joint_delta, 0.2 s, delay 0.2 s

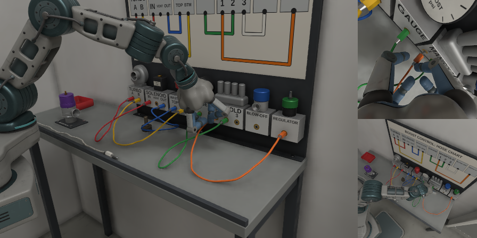R joints -44 87 34 85 -26 35 53, 653 -161 91, 51 1 -86, 20 -97 11, 40, tips 0 -39 161, 2 0 151, 0 20 124, -21 0 124. Torso joints 562. Base. Camera 61 -771 431, 57 74 -36, 78 -63 -5

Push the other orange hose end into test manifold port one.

R497508496508496500486499t500500500i498500501m500501501r500500500
